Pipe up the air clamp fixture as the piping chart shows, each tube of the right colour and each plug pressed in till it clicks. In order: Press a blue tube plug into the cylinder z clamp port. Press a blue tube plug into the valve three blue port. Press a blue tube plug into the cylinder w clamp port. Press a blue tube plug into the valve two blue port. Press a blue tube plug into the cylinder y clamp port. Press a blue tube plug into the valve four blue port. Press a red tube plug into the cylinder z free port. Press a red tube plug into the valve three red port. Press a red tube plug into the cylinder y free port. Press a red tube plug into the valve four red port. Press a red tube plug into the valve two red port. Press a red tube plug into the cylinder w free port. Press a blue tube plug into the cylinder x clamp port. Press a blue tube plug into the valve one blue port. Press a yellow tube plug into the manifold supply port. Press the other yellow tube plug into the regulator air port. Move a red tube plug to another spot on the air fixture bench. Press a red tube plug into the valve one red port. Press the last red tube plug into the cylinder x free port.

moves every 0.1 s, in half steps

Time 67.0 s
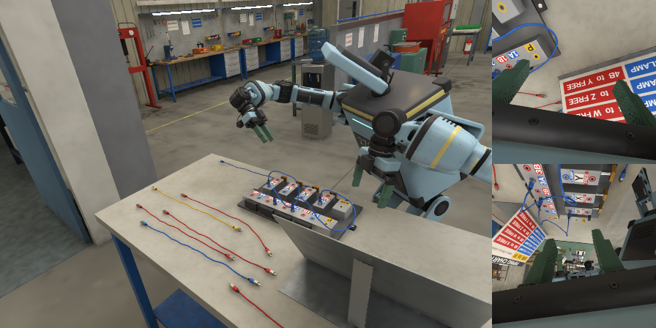C527 R511610516548571448548529583046e534585604 L575623424481598495526500403110e643594382

R508448499478476518500
R510448499480476520500
R512450499480476520500
R516452499480476518500
R518454498480476518500
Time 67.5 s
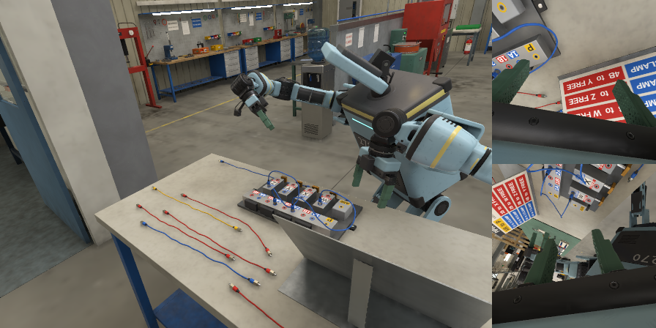C527 R514597516548568444522552583046e534583604 L575623424481598495526500403110e643594382

R524454500480476518500
R530460501480476518500
R538466501480476518500
R544474500480476518500
R548484502480476518500e506500524
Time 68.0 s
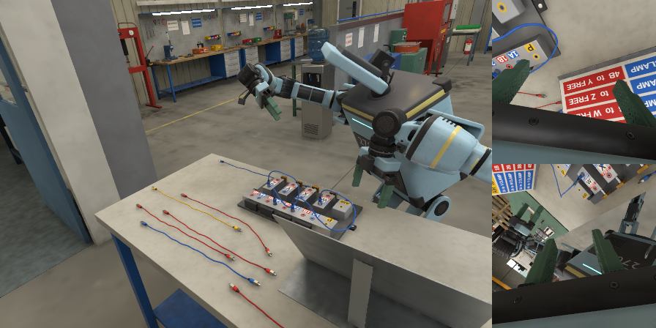C527 R523587517549565443493569572046e535582607 L575623424481598495526500403110e643594382

R549492504480476518500
R549500504478474520500
R546512502478474518500
R542524502480476518500
R536532503480476518500
